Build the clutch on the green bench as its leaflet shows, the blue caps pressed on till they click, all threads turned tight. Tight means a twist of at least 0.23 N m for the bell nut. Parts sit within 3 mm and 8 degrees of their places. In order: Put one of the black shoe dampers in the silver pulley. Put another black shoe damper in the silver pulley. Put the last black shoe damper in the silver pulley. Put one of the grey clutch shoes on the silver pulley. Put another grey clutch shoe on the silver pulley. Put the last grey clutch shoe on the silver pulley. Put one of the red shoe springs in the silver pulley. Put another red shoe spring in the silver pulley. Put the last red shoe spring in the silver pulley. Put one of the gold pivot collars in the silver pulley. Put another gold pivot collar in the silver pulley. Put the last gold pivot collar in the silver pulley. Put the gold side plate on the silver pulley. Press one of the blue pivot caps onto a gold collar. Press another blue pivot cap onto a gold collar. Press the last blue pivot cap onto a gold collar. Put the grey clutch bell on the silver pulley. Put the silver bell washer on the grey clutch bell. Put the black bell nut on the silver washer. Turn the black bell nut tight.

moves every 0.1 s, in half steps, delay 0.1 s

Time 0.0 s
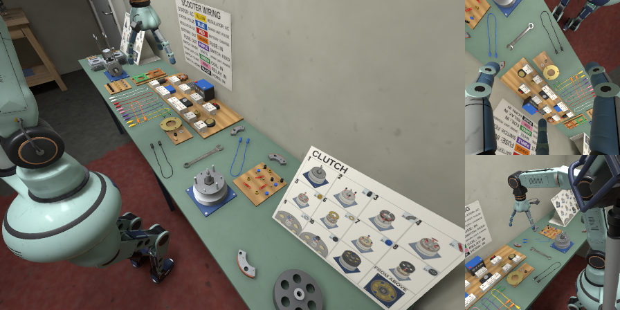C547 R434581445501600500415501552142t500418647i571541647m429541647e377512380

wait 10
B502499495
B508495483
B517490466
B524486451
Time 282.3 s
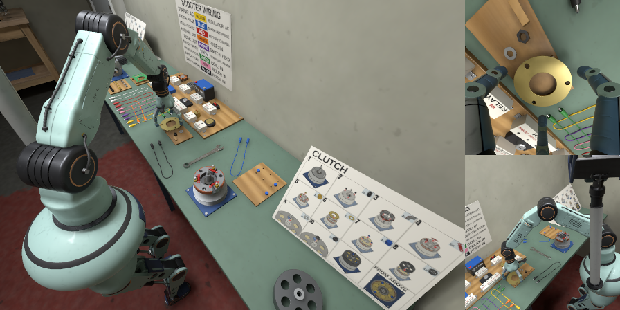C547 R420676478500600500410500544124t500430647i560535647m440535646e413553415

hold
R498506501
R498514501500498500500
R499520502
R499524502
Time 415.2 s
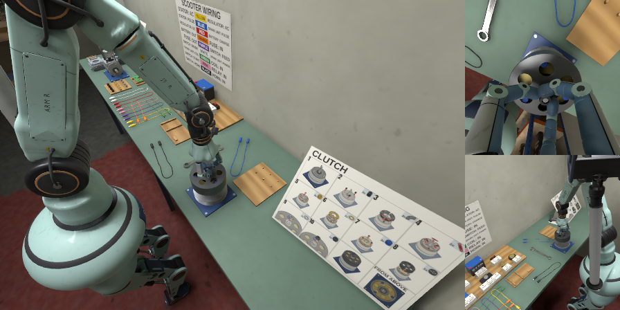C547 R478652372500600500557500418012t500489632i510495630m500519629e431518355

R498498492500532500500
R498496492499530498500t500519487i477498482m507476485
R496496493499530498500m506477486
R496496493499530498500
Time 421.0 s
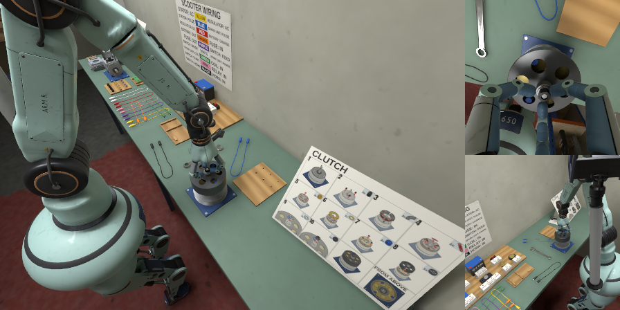C547 R478652371500600500556499417025t500480632i518510633m482510633e430518355

R502498499500390500500
R502498499500390500500
R500500500500392500500
R500500500500392500500
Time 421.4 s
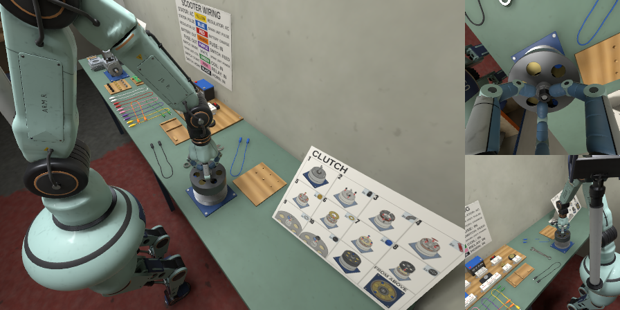C547 R478651371501600500599499487023t500481632i517510633m483510633e430517355

R500500500500392500500
R502500499500390500500
R502500499500390500500
R500500500500388500500
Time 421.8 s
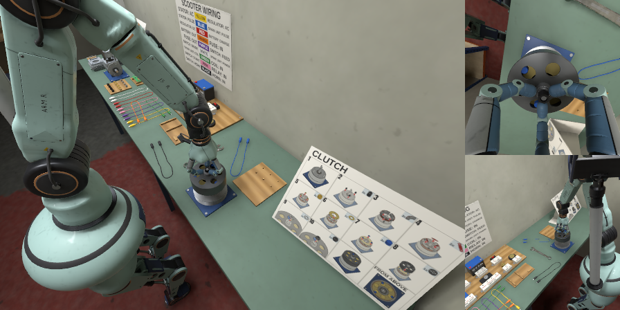C547 R479651371501600500577499564023t500481632i517510633m483510633e430517355

R500498500498390501500
R500498500498390501500
R500500500500396500500
R500500500500438500500
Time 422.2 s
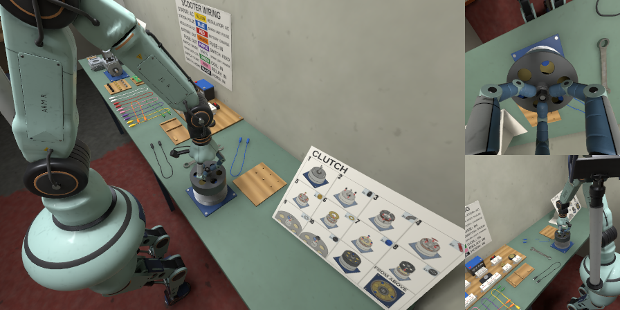C547 R479651371500600500504500600023t500481632i517510633m483510633e430517355

R500500500500478500500
hold
hold
Rt500504500i495497500m504498500
hold
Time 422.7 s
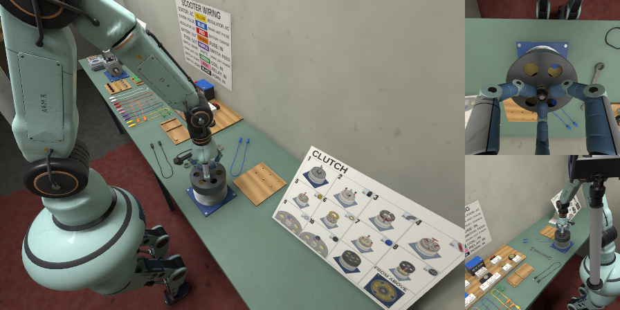C547 R479651371500600500485500599023t500481633i517510633m483510633e430517355

Rt500504500m504498500
Rt500499500i495497500m499500500
Rt500502498i496497497m505497497
Rt500509494i488493490m513492490
Rt500512492i485491486m518490486
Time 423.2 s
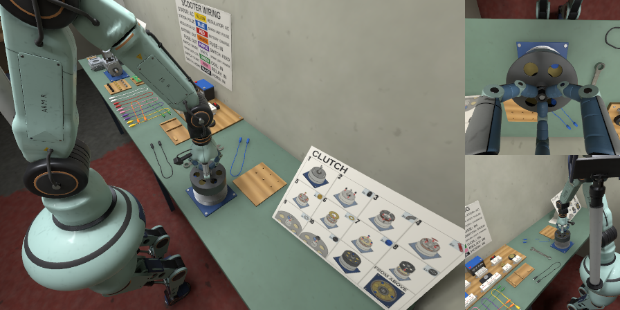C547 R478651371500600500486500599016t500484632i512506633m485509633e430517355

Ri485493488m516490487
R501500498500502500500
R501500498500514500500
R500500500500526500500t500511492i483491486m518488485
R500500500500530500500t500513491i481491484m520487483
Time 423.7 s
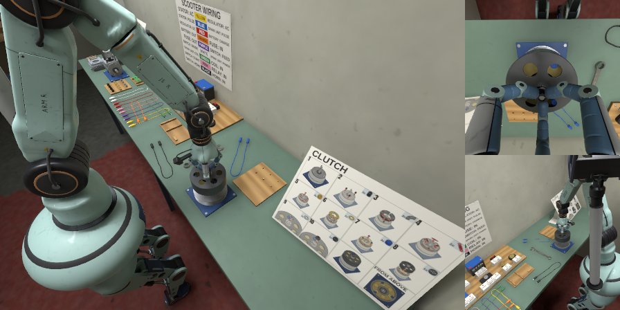C547 R479651371500600500492500600014t500485631i512506632m486509632e430517355

R499500498500532500500t500515490i479491482m521485481
R499500498500532500500
R499500498500532500500
R499500498500532500500i478493482
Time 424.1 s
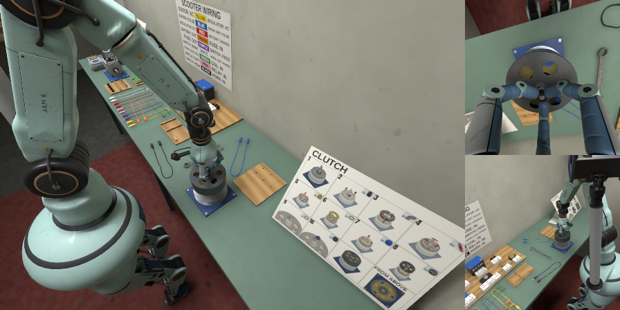C547 R479651371501600500516500599014t500486632i513504632m487511632e430517355

R499500498500532500500i477493481m519482480
R499500498500532500500
R501500498500530500500t500513490i477495482m518480481
R501498498500532500500
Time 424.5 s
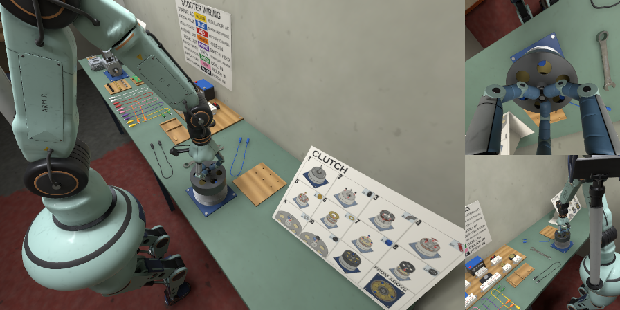C547 R478651371501600500538500592013t500487631i513503632m488512632e430518355

R501498498500532500500i476496482
R499498498500532500500
R499498498500532500500
R499500498500532500500i475497481m517480480
